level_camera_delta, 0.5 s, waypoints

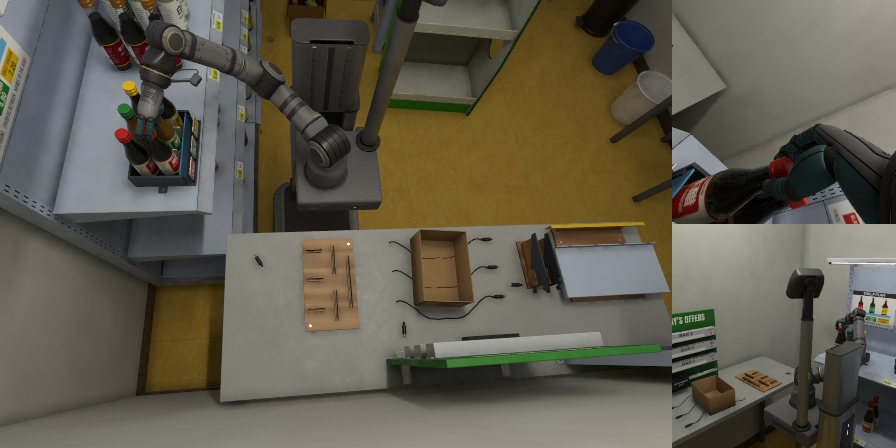R -375 772 506, -32 91 -27, -11 -32 -94, 23, tips 14 20 106, 18 55 106, 3 56 107. Base. Camera 1098, 9 93 35, 100 -9 0

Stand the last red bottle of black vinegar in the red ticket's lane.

R498506499500500500485t500519495i499489497m501491497
